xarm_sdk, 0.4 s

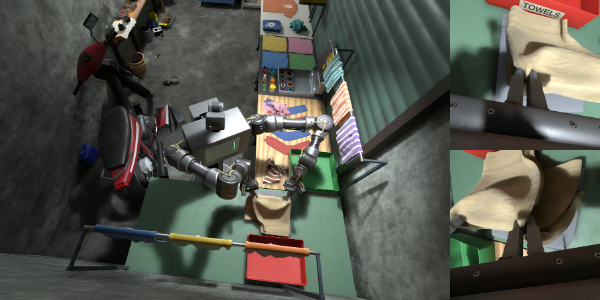R 409 107 964, 56 28 -78, -25 -84 -48, 8. L 510 288 965, 44 -42 -79, -57 -81 11, 7. Base. Camera 673 -253 2278, -43 22 -88, 42 91 2
right.set_servo_cartesian([409.0, 107.3, 963.9, -148.7, -23.7, -29.9])
right.set_gripper_position(59)
left.set_servo_cartesian([509.9, 288.4, 964.9, 172.0, -36.9, -30.1])
left.set_gripper_position(53)
base.move(0.0, 0.0, 0.0)

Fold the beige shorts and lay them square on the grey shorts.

right.set_servo_cartesian([379.6, 123.8, 936.2, -147.9, -18.3, -29.8])
right.set_gripper_position(33)
left.set_servo_cartesian([480.5, 305.2, 937.5, 172.2, -30.6, -30.4])
left.set_gripper_position(59)
